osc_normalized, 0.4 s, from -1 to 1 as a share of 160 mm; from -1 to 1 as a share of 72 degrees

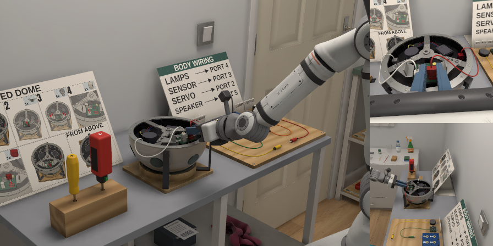R 525 265 164, 92 19 -34, 20 -98 0, 17. Base. Camera -699 1090 795, 77 -50 -38, -53 -84 3

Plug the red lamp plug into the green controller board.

[-0.001, -0.001, -0.038, 0.000, 0.000, 0.000, 1.00, 0.000, 0.000, 0.000]
